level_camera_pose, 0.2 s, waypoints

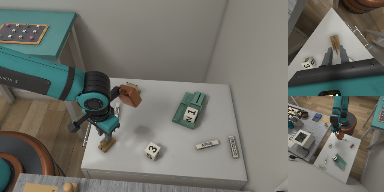R -130 703 410, 0 100 0, -80 0 60, 23. Camera 1475, 0 77 63, 100 0 0
R468676352500600500420500560023

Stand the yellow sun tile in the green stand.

R468681352
